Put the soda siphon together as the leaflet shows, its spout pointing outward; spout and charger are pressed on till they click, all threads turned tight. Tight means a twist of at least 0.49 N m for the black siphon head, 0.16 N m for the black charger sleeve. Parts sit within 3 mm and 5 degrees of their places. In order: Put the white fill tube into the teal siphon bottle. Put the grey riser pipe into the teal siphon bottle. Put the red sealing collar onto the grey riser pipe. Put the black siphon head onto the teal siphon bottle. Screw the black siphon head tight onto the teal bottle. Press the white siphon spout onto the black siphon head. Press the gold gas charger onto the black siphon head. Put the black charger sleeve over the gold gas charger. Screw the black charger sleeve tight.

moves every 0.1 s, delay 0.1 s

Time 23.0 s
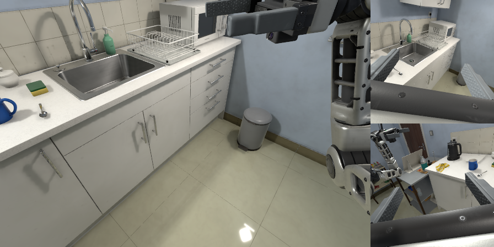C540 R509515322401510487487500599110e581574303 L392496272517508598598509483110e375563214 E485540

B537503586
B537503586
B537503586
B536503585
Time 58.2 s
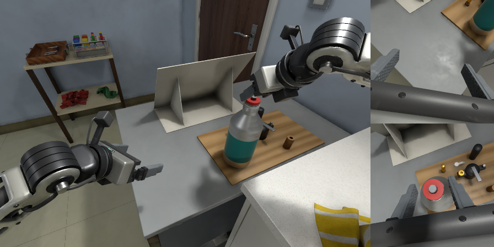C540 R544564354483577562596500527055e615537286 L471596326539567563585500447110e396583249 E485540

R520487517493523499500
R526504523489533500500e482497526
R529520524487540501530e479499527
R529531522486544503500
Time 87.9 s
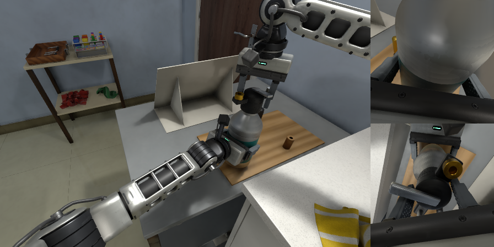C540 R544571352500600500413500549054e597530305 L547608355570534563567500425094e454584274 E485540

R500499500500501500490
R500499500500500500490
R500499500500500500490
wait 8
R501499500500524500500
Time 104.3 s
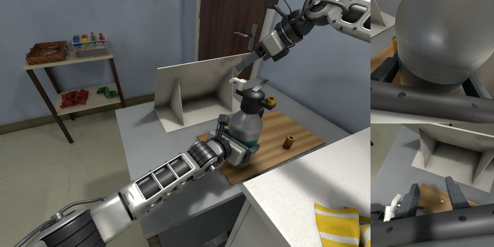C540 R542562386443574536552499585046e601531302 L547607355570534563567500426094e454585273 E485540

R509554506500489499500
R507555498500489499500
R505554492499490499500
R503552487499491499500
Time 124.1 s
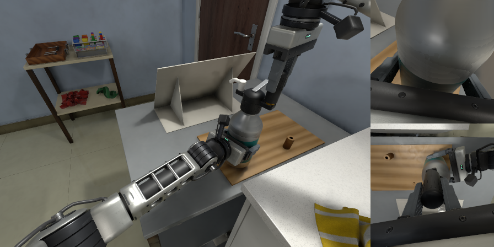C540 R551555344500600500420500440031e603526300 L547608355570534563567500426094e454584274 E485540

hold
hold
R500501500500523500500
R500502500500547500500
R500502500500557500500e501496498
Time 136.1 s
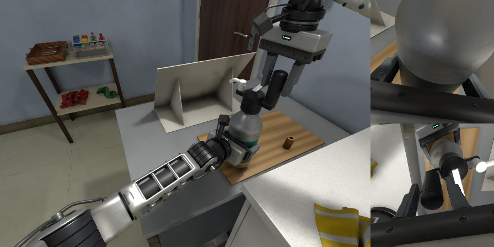C540 R551556344500600500434500575046e603526299 L547608355570534563567500426094e454584274 E485540

R500500500500482500500
R500500500500494500460
R500501500500500500460
R500500500500501500470
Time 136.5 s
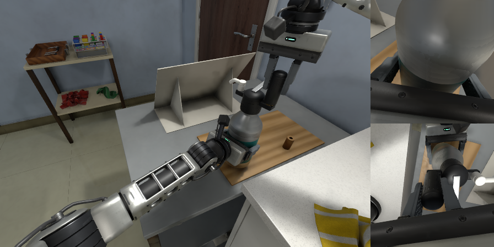C540 R551557343500600500423500563030e603526299 L547608355570534563567500426094e454584274 E485540

hold
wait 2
R500500501500523500500
R500500501500546500500
R500500500500556500500
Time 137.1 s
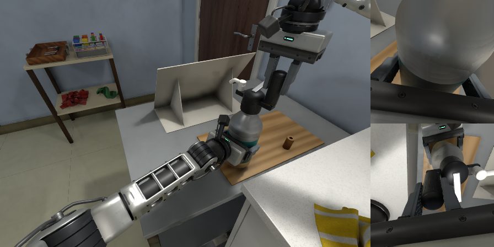C540 R551557344500600500457500590030e603526299 L547608355570534563567500426094e454584274 E485540

R500500500500556500500e500496499 L500500500
R500500500500556500500
R500500500500556500500
R500500500500557500500
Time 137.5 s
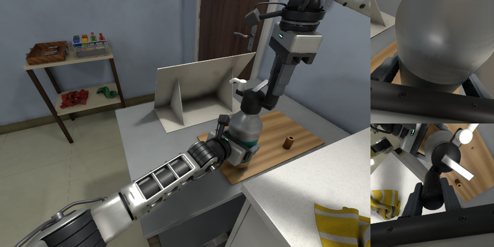C540 R551556344500600500528500596030e603524299 L547608355570534563567500426094e454584274 E485540

R500500500500557500500
R500500499500556500500e501496498
R500500499500556500500
R500500499500556500500
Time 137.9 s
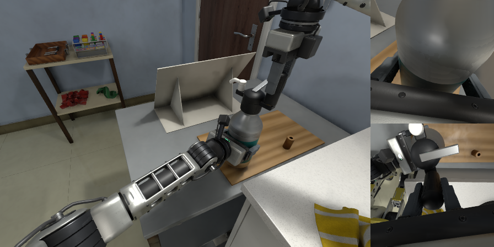C540 R551556344500600500590500543030e603523298 L547608355570534563567500426094e454584274 E485540

R500500500500557501500
R500500500500557501500
R499500500500556500500e500496499
R499500500500556500500
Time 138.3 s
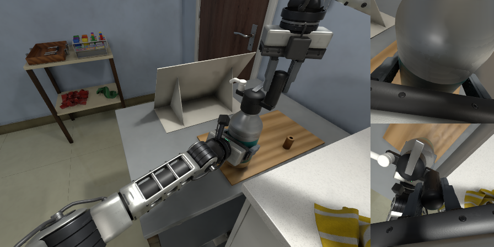C540 R551556344501600500588499452030e603523298 L547608355570534563567500426094e454584274 E485540

R499500500500556501500
R500500500500557501500
R499500500500557500500
R499500500500556500500e501496498
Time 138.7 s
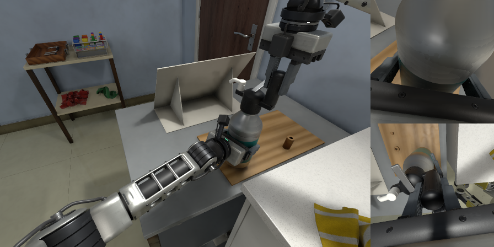C540 R552557344500600500532499405030e603522298 L547608355570534563567500426094e454584274 E485540

R499500500501554500500
R500500500501545500500
R500500500500532500500
R500500501500518500500
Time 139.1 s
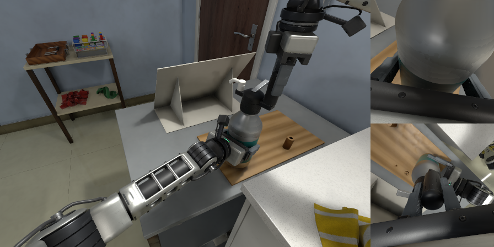C540 R552557343500600500468500405030e603521298 L547608355570534563567500426094e454584274 E485540

R499500500500506500516
hold
hold
hold
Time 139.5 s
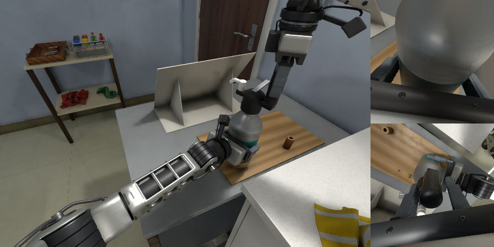C540 R551557343500600500463500407046e603521298 L547608355570534563567500426094e454584274 E485540

R501500500500496500500
R501500500500477500500
R500500500500456500500
R500500500500446500500e500500500
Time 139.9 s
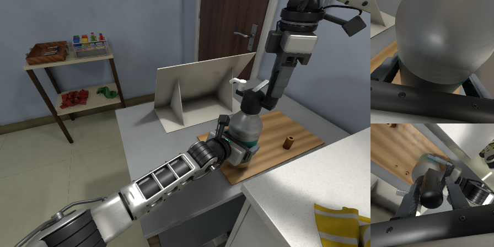C540 R551557344500600500506500400046e603522298 L547608355570534563567500426094e454584274 E485540

R500500500500444500500
R500500500500443500500
R500501500500443500500
R500500500500444500500
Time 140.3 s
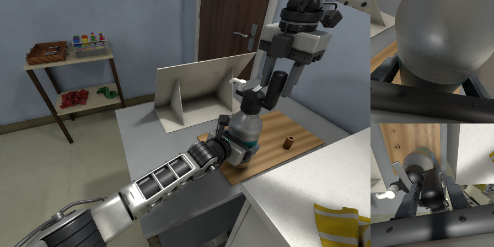C540 R551557344500600500571500430046e603523298 L547608355570534563567500426094e454584274 E485540

R500500500500444500500
R500500500500444500500e501500499
R500500500500444500500
R500500500500444500500
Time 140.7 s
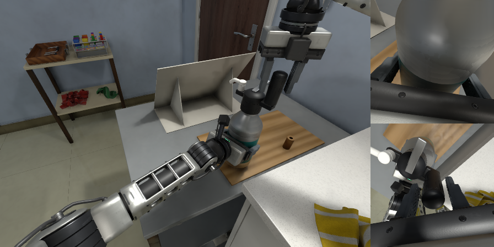C540 R551557343500600500600500506046e603523298 L547608355570534563567500426094e454584274 E485540

R500500500500444500500
R500500500500443500500
R500500500500443500500e500500500
R500500500500444500500
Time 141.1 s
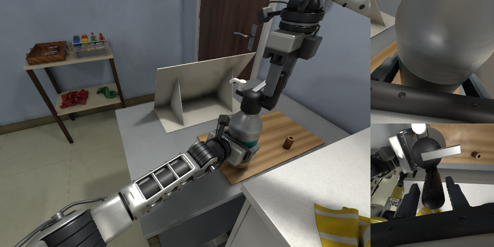C540 R551557344500600500553500585046e603524299 L547608355570534563567500426094e454584274 E485540

R500500500500444500500
R500500500500444500500
R500500500500444500500
R500500500500444500500e500500500
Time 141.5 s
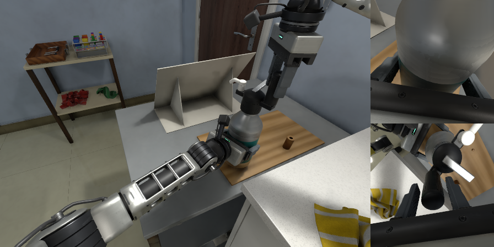C540 R551557343500600500483500599046e603525299 L547608355570534563567500426094e454584274 E485540

R500500500500445500500
R500500500500455500500
R500500500500468500500
R500500500500483500500
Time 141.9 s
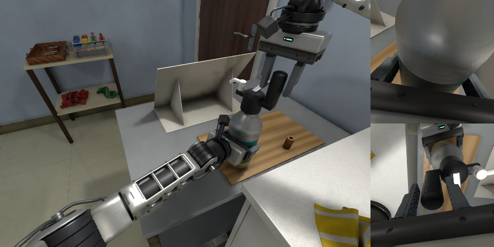C540 R551557343500600500424500565046e603526299 L547608355570534563567500426094e454584274 E485540

R500500500500494500500
hold
hold
hold
R500500501500500500460
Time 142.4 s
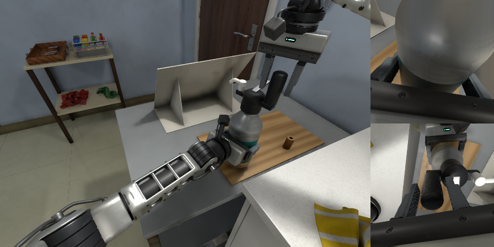C540 R551557343500600500423500563044e603526299 L547608355570534563567500426094e454584274 E485540

R500500500500500500460
R500500500500500500470
hold
R500500500500504500500
R500500500500524500500
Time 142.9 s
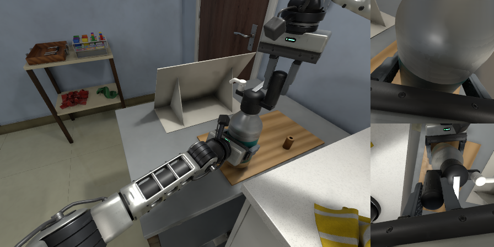C540 R551557343500600500424500565030e603526299 L547608355570534563567500426094e454584274 E485540

R500500500500545500500
R500500500500555500500e500495499
R500500500500556500500
R500500500500557500500
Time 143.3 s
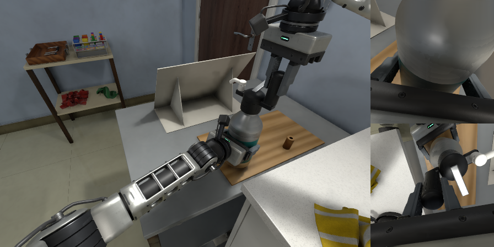C540 R551557344500600500477500597030e603525299 L547608355570534563567500426094e454584274 E485540

R500500500500557500500
R500500500500557500500
R500500500500557500500e500496499
R500500499500557500500
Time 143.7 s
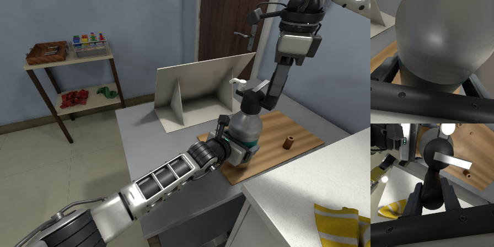C540 R551557344500600500558500581030e603524299 L547608355570534563567500426094e454584274 E485540

R500500499500557501500
R500500500500557501500
R499500500500557500500
R499500500500557500500e500496499
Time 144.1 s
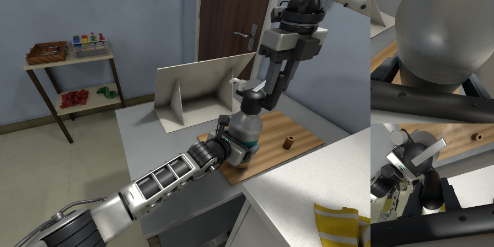C540 R552557344500600500599500510030e603524299 L547608355570534563567500426094e454584274 E485540

R499500500500557501500
R500500500500557501500
R499500500500557501500
R499500500500557500500
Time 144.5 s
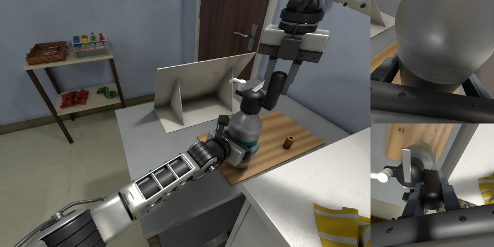C540 R552557344500600500566500425030e603523298 L547608355570534563567500426094e454584274 E485540

R499500500500555500500e501496498
R500500500501549501500
R500500500501542501500
R499500500500533500500
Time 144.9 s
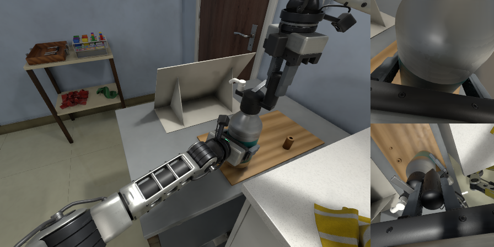C540 R552557343500600500499500400030e604522298 L547608355570534563567500426094e454584274 E485540

R499500501500525500500
R499500501501514500500
hold
hold
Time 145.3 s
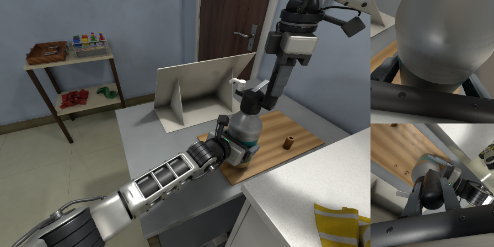C540 R551557343500600500477500403030e603522298 L547608355570534562566500425094e453584274 E485540

R500500501500501500522
hold
hold
hold
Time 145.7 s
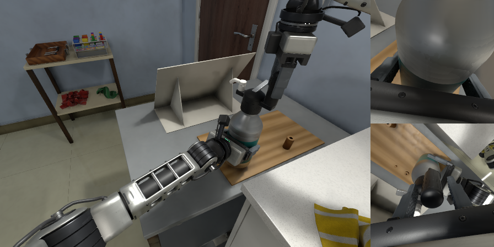C540 R551557344500600499476499403052e603521298 L547608355570534563567500426094e454584274 E485540

R500499500
R500491500
R500481499
R500472498500498500500e496483498
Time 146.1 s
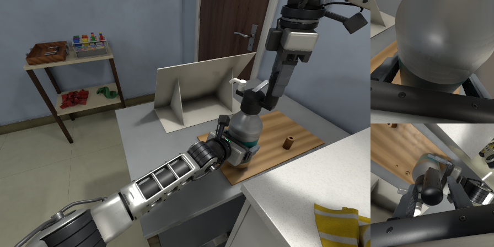C540 R551553343500600500476500403052e603520298 L547608355570534563567500426094e454584274 E485540

R500467496500495500500e496477495 L500500501500500500517
R500470488500487500500e500478490
R500478479500478500500e505482486 L499500499
R500485473500471500500e509489485 L493499493
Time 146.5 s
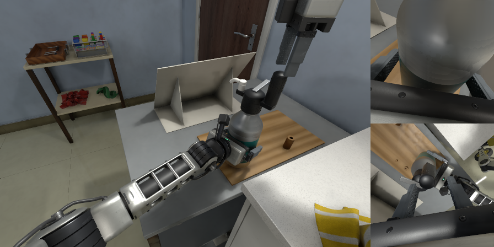C540 R551540338500600500495500400052e603511294 L547607355570534563567500426110e454584274 E485540

R500490471500467500500e510498488 L486499488
R500496471500466500500e510504490 L480498482
R500499472500466500500 L476497479499500501500
R500500473499467500500 L474497477498500503500
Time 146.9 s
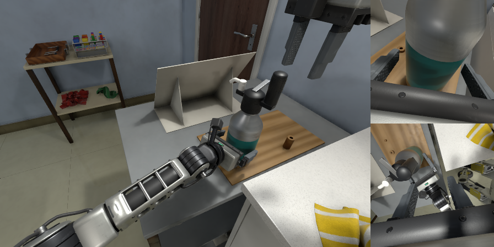C540 R551538326500600501544501410052e607511289 L539607348569535563567500426110e444591269 E485540

R501501474499468499500 L474496476496500505500
R500502477500472500500 L473495476492500508500
R500502481500477500500 L474494476490500510500e474492503
R500501486499483500500 L478495480491500509500
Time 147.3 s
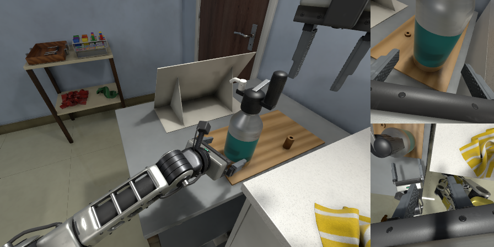C540 R551539316500600501577500436052e610514287 L527604338565548559567500426110e432591266 E485540

R500501491499489500500 L484497485493500507500
R500501496500495500500 L492498493496501504500
hold
R500500500500500500500
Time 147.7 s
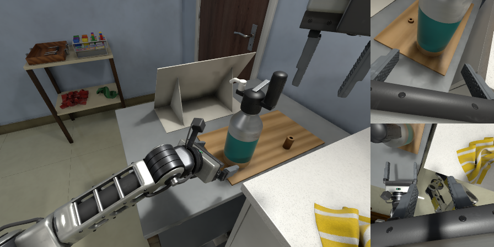C540 R551539314500600500583500444052e611515286 L523604334562556555567500426110e429590267 E485540

hold
hold
hold
hold
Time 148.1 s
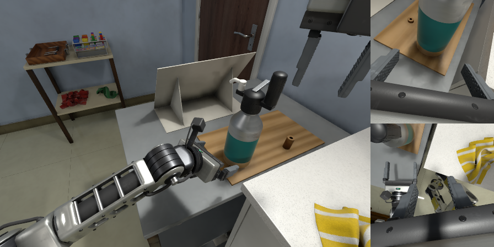C540 R551539313500600500583500444052e611515286 L523604334562556555567500426110e429589267 E485540

hold
hold
hold
hold
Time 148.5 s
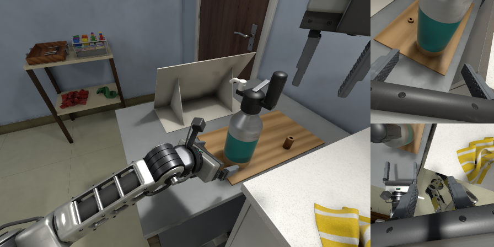C540 R551539313500600500583500444052e611515286 L523604334562556555567500426110e429589267 E485540

done
